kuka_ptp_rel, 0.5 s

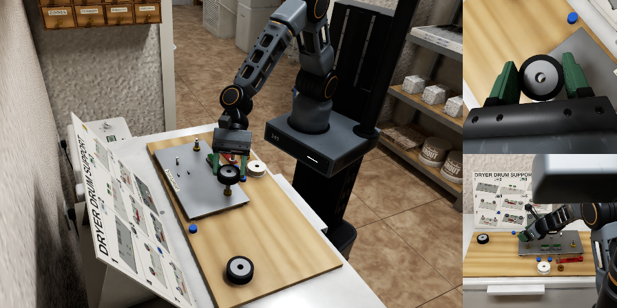R joints -4 22 114 88 29 64, 575 129 110, 56 52 -64, 69 -73 0, 56. Torso joints 458. Camera 1056 629 657, -57 -59 -58, -74 67 6

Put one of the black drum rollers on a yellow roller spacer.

PTP_REL {A1 0.53, A2 0.15, A3 1.26, A4 2.19, A5 0.36, A6 -2.95}
GRIP(46.7)
